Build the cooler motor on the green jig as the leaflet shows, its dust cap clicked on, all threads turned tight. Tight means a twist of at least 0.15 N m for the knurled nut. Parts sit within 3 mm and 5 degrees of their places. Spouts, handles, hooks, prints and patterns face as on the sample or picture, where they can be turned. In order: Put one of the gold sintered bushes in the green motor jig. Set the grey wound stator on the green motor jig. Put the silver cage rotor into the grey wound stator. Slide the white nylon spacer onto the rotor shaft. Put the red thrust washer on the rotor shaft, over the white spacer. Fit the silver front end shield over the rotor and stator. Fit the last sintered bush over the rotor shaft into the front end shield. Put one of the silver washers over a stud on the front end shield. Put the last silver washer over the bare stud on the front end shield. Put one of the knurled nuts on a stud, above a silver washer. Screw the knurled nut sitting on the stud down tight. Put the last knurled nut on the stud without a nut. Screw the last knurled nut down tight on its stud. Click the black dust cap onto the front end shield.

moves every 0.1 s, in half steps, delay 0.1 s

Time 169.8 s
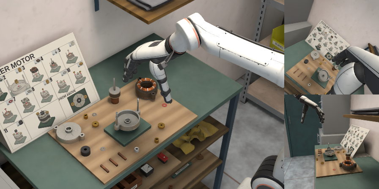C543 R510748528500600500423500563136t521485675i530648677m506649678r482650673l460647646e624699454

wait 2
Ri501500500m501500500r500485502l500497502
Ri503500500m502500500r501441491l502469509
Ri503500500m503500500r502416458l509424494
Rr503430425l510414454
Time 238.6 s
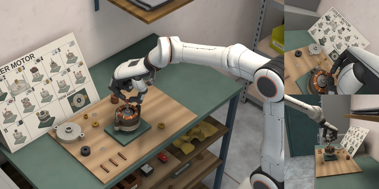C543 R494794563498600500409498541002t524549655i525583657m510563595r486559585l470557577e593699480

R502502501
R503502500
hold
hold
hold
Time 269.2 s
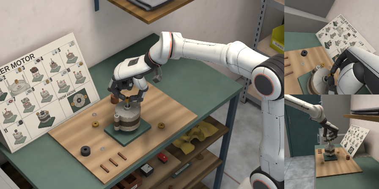C543 R494793562498600501403498525002t524550654i526582656m509564589r485561579l468559572e592699482

R503516500
R503520500
R503518500
R501514498
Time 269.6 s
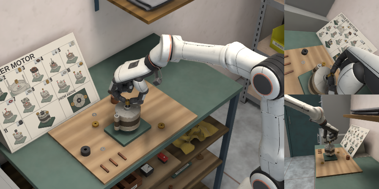C543 R494796562498600501403498525002t524550654i526582656m509564589r485561579l468559572e592699483

R501508498
R501504498
R501504498
R501502498500508503500
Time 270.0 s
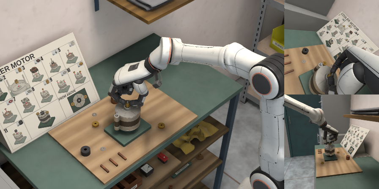C543 R494799562498600501403498525002t524550654i526582656m509564589r485561579l468559572e591700484

R501500498500518503500
R504498498500520500500
R504498498501520498500
R503498500503520500500
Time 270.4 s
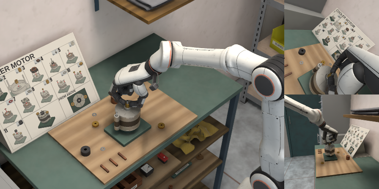C543 R494799562497600500407497536002t524550654i526582656m509564589r485561579l468559572e592699482

R503500500502520501500
R501500498500520500500
R501500498500520500500
R501500498501520498500
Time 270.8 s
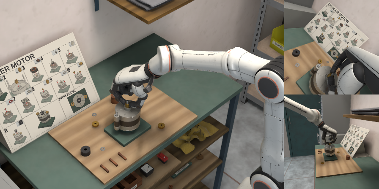C543 R494799562497600501414497550002t524550654i526582656m509564589r485561579l468559572e594698479

R502500497501520498500
R502500497500520500500
R501500498502520501500
R503500500503522500500
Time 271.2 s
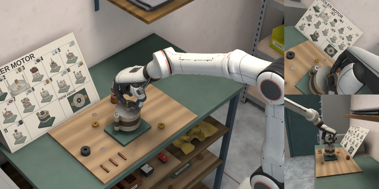C543 R494799562497600501423497563002t524550654i526582656m509564589r485561579l468559572e594698477

R503500500501520498500
R500500500500512500500
hold
Rt503504499
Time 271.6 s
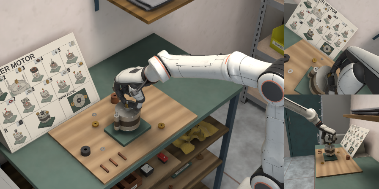C543 R494799562497600502430497572001t524550654i526582656m509564589r485561579l468559572e595698476

hold
Rt502503499i501496498
Rt500501500i500499500
Rt499500500i500501500
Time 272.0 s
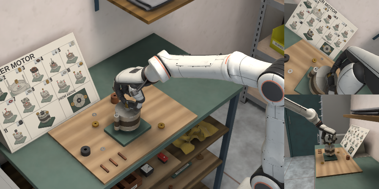C543 R494799562497600502430497572003t524550654i526583657m509564589r485561579l468559572e594698476

Rt500499500
Rt500498500i500502500
Rt500497500i499503500
Rt500497500
Rt500498500i499502500m500499502r500499502l500499502
Ri500501500m500499508
Rt501500500i500501500m500499508r500497508l501497507
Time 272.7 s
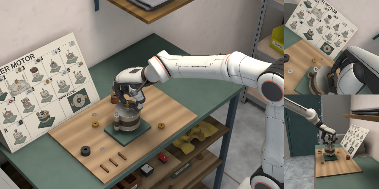C543 R494800562498600502430497572008t523546654i525586657m509564589r485561579l468559572e594698476

Rm500500509r500498505l502496506
Rm500501505r500498509l502498507
Rm500500503r500499507l501500505
Rm500500503r500499506
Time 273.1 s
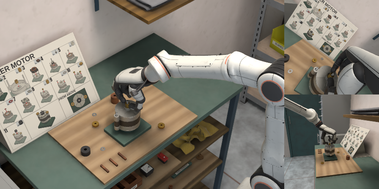C543 R494799562498600502430497572008t524546654i525588657m509563600r486558587l469555580e594698476

Rl501500503
Rt500503500i500497500m500499504
R503494500t500505500i501495500
R503490500i501495500
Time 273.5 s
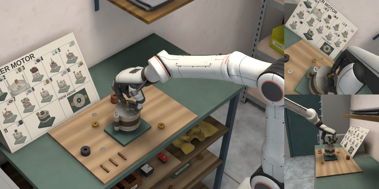C543 R494799562498600502430497572007t524547654i525587657m509563603r486557593l470555584e594698476

Rt500503500i501495500
Rt500499500i500498499
Rt501504498i501495497m500500498r500501497l500500498
Rt501508496i501492495m500499495r500500496l501500496
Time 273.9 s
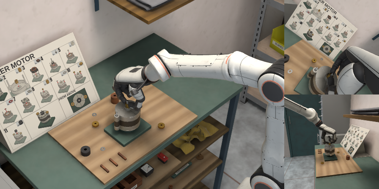C543 R494798562498600502430497572002t524549655i526583658m509562605r486557594l470555585e595698476

Rt501510495i501491495r500500496l501501496
Rt501510496i501491496m500500495r500500496l501501496
Rt501510496m500500495r500501496l501501496
R500498500500498500500r500501496
